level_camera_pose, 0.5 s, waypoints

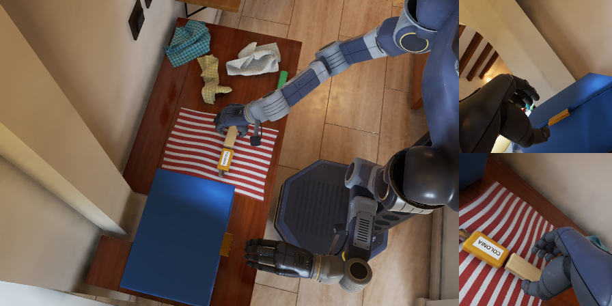R 29 1177 545, 0 100 0, -97 0 25, 48, tips 15 15 124, 21 78 126, 4 78 125, -12 79 122, -28 81 110. L 92 1031 154, -75 64 17, 63 77 -15, 50, tips 15 -14 124, 21 -79 126, 4 -80 125, -12 -80 122, -27 -82 109. Base. Camera 1233, 2 93 37, 100 -2 0
R507794386500600500403500525048t500500500i500500500m500500500r500500500l500500500 L523758288425564517563577485050t500500500i500500500m500500500r500500500l500500500 B500500500

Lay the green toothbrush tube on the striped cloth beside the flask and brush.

R507787386500600500403500525048r500499500 Lm499500500l500500501
